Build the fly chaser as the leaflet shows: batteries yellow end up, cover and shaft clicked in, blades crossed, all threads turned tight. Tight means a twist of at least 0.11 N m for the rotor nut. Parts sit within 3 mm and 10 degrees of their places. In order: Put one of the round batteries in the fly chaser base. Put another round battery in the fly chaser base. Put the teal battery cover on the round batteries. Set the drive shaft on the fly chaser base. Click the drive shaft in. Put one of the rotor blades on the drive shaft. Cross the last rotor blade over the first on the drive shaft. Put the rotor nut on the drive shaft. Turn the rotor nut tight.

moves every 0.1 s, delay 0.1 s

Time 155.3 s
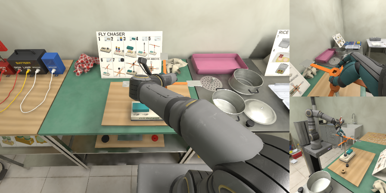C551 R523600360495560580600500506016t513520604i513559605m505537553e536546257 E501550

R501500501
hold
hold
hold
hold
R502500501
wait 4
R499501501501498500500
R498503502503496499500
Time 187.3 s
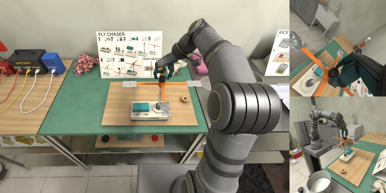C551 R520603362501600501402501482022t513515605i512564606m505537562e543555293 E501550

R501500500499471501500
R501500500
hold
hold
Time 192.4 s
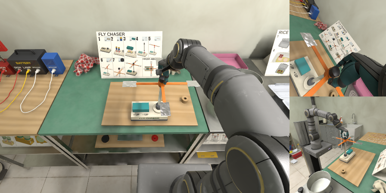C551 R521604361501600499455502589023t513515605i513563605m505537561e541546263 E501550

R500498502501430502500
R500498502501428502500m500500501
R500499502501428502500
R501500501501428502500
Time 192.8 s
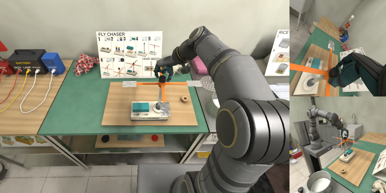C551 R521604361501600500405501531022t513516605i513563605m505536562e542548279 E501550

R501500501500429501500
R501500500500439501500
R501500500500453501500
R501500500500471501500
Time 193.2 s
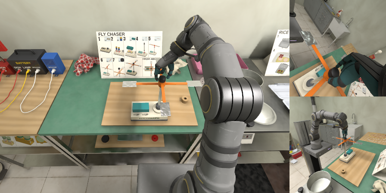C551 R520604361500600500408501462022t513516605i513563605m505536562e542556296 E501550

R501500500
hold
hold
hold
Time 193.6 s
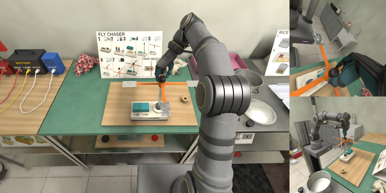C551 R521604361500600500413500451022t513516605i513563605m505536562e542558299 E501550

Rt500505500i500496500
Rt500506500i500495500
Rt500506500i500494500
Rt500503500i500494500
Rt500502499i500498499
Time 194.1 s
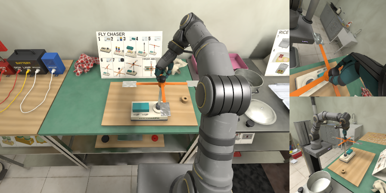C551 R521604361500600500413500451015t513520605i513558605m505536562e542558299 E501550

Rt500507498i501494498m500500499
Rt500511497i501491497m500500497
Rt500512497i501489497
R501499500500506500500m500500497
R500499500500526500500m500500497
R500499500500548500500t501511498
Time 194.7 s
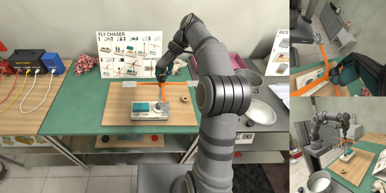C551 R521604361500600500410500457013t513521604i513557605m505537558e542557297 E501550

R500499500500564500500m500500497
R501499501500571500500
R501499501500572500500
R501499501500572500500t501511497m500500498
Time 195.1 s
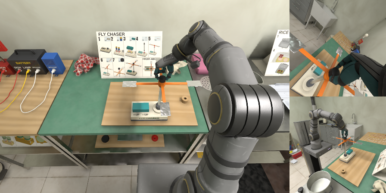C551 R520604362501600500405501530013t513521605i513557605m505537555e542549279 E501550

R502499501501570500500
R502499501501567500500
R502499501501563500500m500501499
R502499501501559500500
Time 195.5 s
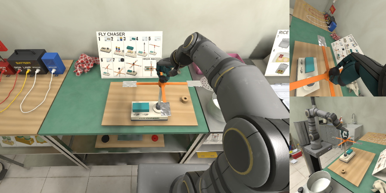C551 R521604362500600499452501588013t513522604i513558605m505537554e541546263 E501550

R502499501501556500500
R502499501501555500500
R502499501501555499500
R502499501500556499500
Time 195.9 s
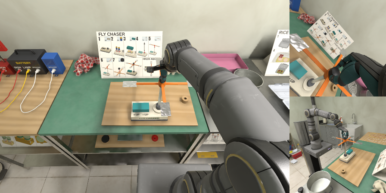C551 R521604361499600499505501600013t513522604i513558605m505538553e540546260 E501550

R503499501500561499500
R503499501500565499500
R503498501500570499500t499509498
R503498501501565499500
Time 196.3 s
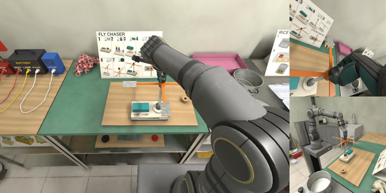C551 R521604362499600499573501568013t514522604i513558605m505538553e538547272 E501550

R503498500501546499500
hold
R502499499500508499500
hold
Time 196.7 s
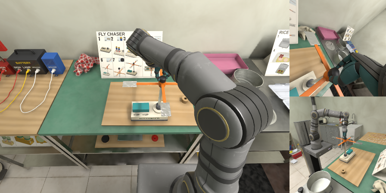C551 R521604361500600501594500534014t513521605i513556605m505538553e536550282 E501550

hold
R501499500500500500500
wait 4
R501499500500500500500
hold
hold
hold
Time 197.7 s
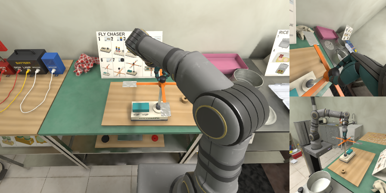C551 R521604362501600501595499533014t513521605i513557605m505538553e536550283 E501550

R502499499500497500500t500507498i501495499
R502499499500492501500t500501500i500499500
R502499499499473501500t500499500i500501500
R502499499499453501500t500499500i500501500
R502499499500438500500t499498500i500502500
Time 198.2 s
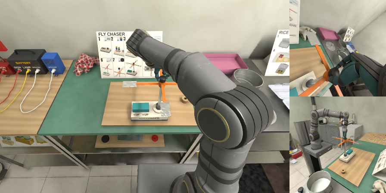C551 R521604362500600500588500547016t513519605i513558605m505538553e537548277 E501550

R501499500501431500500t499498500i500503500
R500499500501431500500t499497500i500503500
R500499501501432500500
R501498501501435501500t500498500m500499503
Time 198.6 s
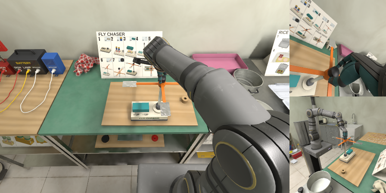C551 R521604361500600499533501594021t512516605i513561605m505538553e539546262 E501550

R502498502502437501500m500499505
R501498502502437501500
R501499502502435501500
R500499502501432501500m500500502
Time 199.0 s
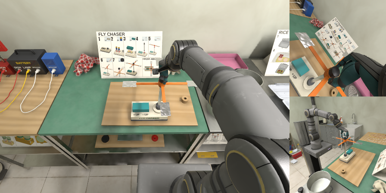C551 R521604361501600499464501593022t512515605i513562605m505536558e541546263 E501550

R500499502501430502500m500500502
R500499502500428502500
R500499502500428502500m500500501
R500499501500428502500i500501500m500500502
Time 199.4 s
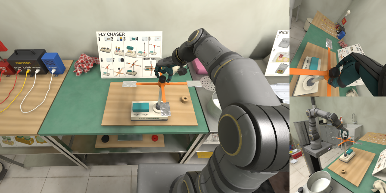C551 R521604361501600500409501541022t512515605i513562605m505536560e542548279 E501550

R500500500500429501500
R501500500500439501500m500500502
R501500500499453501500
R502500500499472501500
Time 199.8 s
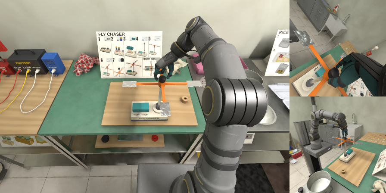C551 R520604361500600501406501467022t512515605i513563605m505536562e542556296 E501550

R501500500499486500500
hold
hold
hold
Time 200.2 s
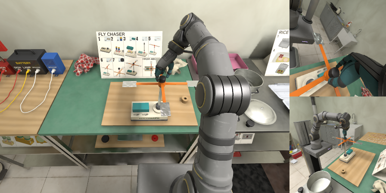C551 R521604361500600500413500451022t512515605i513563605m505536562e542559299 E501550

Rt500502500i500499500
Rt500506500i500495500
hold
Rt500506500i500496500
Rt500501500i500496500
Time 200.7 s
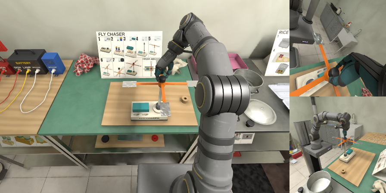C551 R521604361500600500413500451015t513520605i513559605m505536562e542559299 E501550

Rt500503499i500497500
Rt501507498i501494499m500500499
Rt501512497i501490497m500500497
hold
R500499500500516500500t501512497i502489497m500500497
R500499500500538500500i502490498m500500497
R500499499500558500500
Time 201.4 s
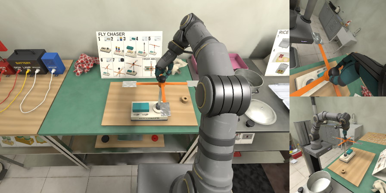C551 R520604361500600500410500457013t513521604i513557605m506536559e542558299 E501550

R501499499501568500500m500500497
R501499500501571500500
R501499500500572500500
R501499500500571500500m500500498
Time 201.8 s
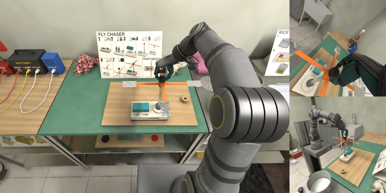C551 R520604362501600500408501539013t512521604i514557605m506536555e542548277 E501550

R501499500500569500500
R502499501501566500500
R502499501501562500500m500501499
R501499501502558500500
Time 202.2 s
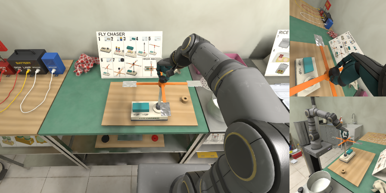C551 R521604362500600499460501592013t512522604i514558605m506537553e541546262 E501550

R501499501501555499500
R501499501501554499500
R502499501500554499500
R502499501500558499500
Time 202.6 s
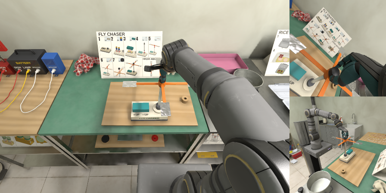C551 R521604361499600499520501598013t512522604i514558605m506537553e539546261 E501550

R502499501500563499500t502510498i500489497
R502499501500568499500
R502498501501570499500
R502499500501556499500
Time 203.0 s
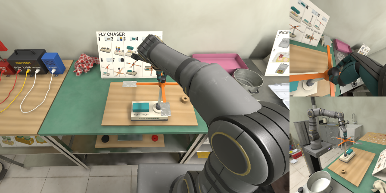C551 R521604362499600499580501560014t514521605i512557605m506537553e538547274 E501550

R502499500501534499500
R502499499500515499500
hold
hold
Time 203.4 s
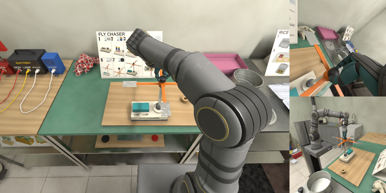C551 R521604361500600500594500533014t514521605i512557605m506537553e536550282 E501550

hold
R502499500500497500500t500508499i501494499
R502499500500492500500t500502500i500499500
R502499500500474500500t500499500i500501500
R501500500500454501500t500499500i500501500
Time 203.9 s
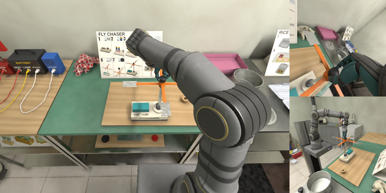C551 R521604362500600500593500537015t515520605i512558605m506537553e537549280 E501550

R501500500500438501500t499498500i500502500
R501500499500431500500t499498500i500503500
R501499500501430500500t499497500i500504500
R501498501501432500500
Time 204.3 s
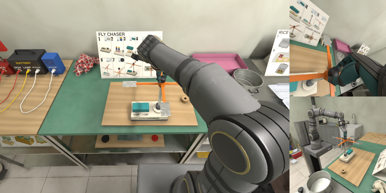C551 R521604361500600499551501586019t514517605i512561605m506537553e538546264 E501550

R501498502502434501500i500501500m500499503
R501498502502437501500t499499499m500500505
R501498502502437501500m500500505
R501498502501437501500m500500505
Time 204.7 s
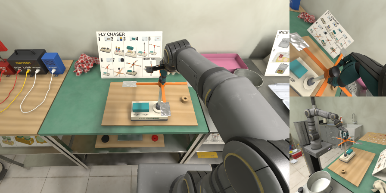C551 R521604361501600499480501598022t513515605i512563605m506537557e541546261 E501550

R500498502501434501500m500499504
R500499502501431502500i501501500m500500503
R500499502501429502500
R500499501501428502500
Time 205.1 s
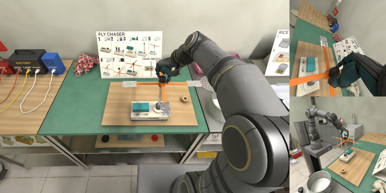C551 R521604361501600499420502560022t513515604i513563605m506537561e541547274 E501550

R500499501501428502500
R500500500500428502500m500500501e498527563
R501500500500437501500
R501500500500452501500
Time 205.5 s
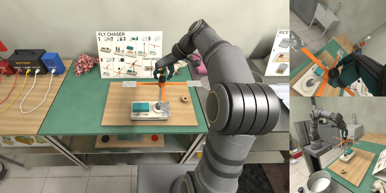C551 R520604361501600500401501484023t513515604i513563605m506537562e541554293 E501550

R501500500500470501500
R501500500499485501500
R501500500499494500500
hold
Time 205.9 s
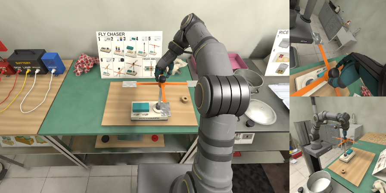C551 R521604361500600500413500451023t513515604i513563605m506537563e541558299 E501550

hold
hold
Rt500505500i500496500
hold
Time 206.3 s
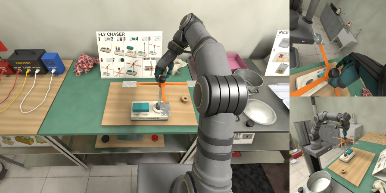C551 R521604361500600500413500451021t513516604i513563605m506537563e541559299 E501550

Ri500496500
Rt500504500i500496500
Rt500498500i500496500
Rt499500500i500499500
Rt500505499i500496499m500500499
Rt501510498i501492498m500500497
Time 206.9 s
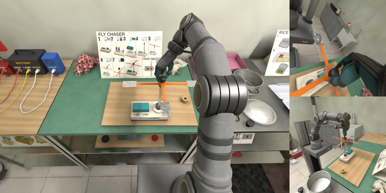C551 R521604361500600500413500451015t513520604i513558605m506537561e541558299 E501550

Rt501511498i501490497
Ri501489497m500500497
R501499501500514500500m500500497
R501499501501536500500t500510498i501490498
R501499501501556500500t500507499i501494499m500500497
R501499501500567500500
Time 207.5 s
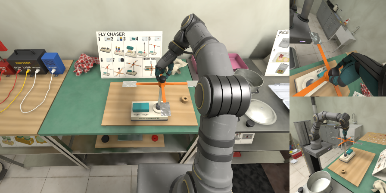C551 R521604361500600500405500470014t513520604i513557605m506537557e541554292 E501550

R501499501500571500500i501492499m500500498
R501499501500572500500t501508498i501491498m500500498
R501500501500571500500t501509498i501490497m500500498
R502500501501569500500t501510498i501490497
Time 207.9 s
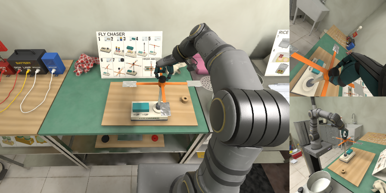C551 R520604362501600499411501546014t513520604i513557605m506537555e541547273 E501550

R502499501501565500500m500501498
R502499501501561500500
R502499501501557500500
R502499501501555500500
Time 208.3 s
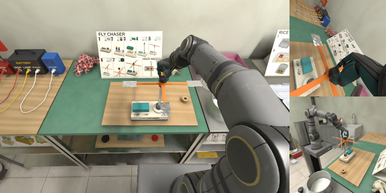C551 R521604362500600499465501594014t513521604i513558605m506538552e541546261 E501550

R502499501501554499500
R502499501501555499500
R502499501500558499500
R502499501500563499500
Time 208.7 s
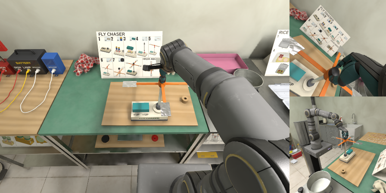C551 R521604362499600500525501597014t513521604i513558605m506538552e539546262 E501550

R503499501500568499500
R503499501500571499500
R502499500501558499500
R502499500501537499500
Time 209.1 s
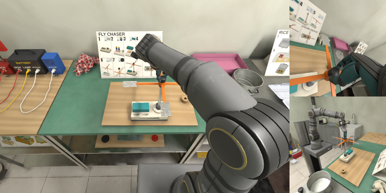C551 R521604362499600500584501554015t514520605i513557605m506538552e537549278 E501550

hold
hold
hold
R502499500499500500500t499510498
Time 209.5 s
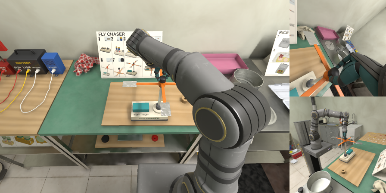C551 R521604362500600501594500534015t513520605i513557605m506538552e536550282 E501550

hold
hold
R502499499500498500500t500507498i501494498
R501499499500492500500t500502500i500498500
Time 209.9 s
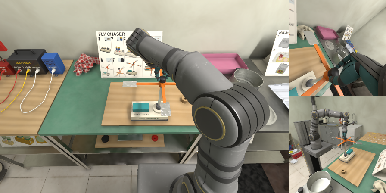C551 R521604362500600500594500534015t513520605i513556605m506538552e536550282 E501550

R501499500500474500500t500499500i500501500
R501500500500454500500t500499500i500502500
R501500500500438501500t499499500i500502500
R501500500500431501500t499498500i500502500
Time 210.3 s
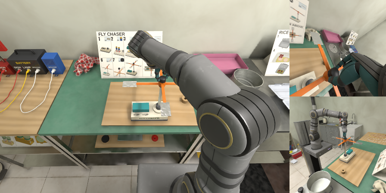C551 R521604362500600500580500560018t514518605i513559605m506538552e538547272 E501550

R501499500500430500500t500497500i500503500
R501499501501432500500m500499503
R501498501502434501500t500499500m500498506
R501498502502437501500i500501500m500498506
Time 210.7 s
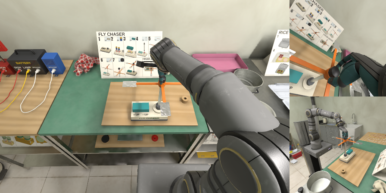C551 R521605361501600498515502599022t513515605i513562605m506537554e540546261 E501550

R501498502502437501500m500500505
R501498502502437501500
R500498502501434502500m500501503
R500498502501432502500
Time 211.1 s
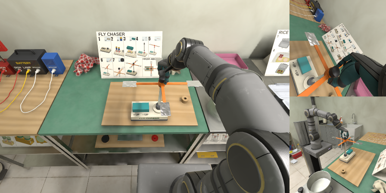C551 R521604361501600499448502585022t513515605i513562605m506537560e541546266 E501550

R499498502501429502500
R500499502501428502500
R501499501501428502500
R501500501500428502500
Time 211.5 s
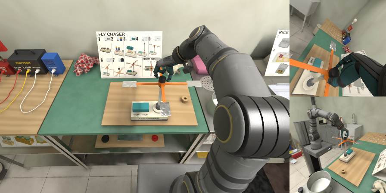C551 R520604362501600500403501524022t513515605i513563605m506537562e541550283 E501550

R501500500500437501500
R501501500499451501500i499501500
R501500500500470501500
R501500500500485500500
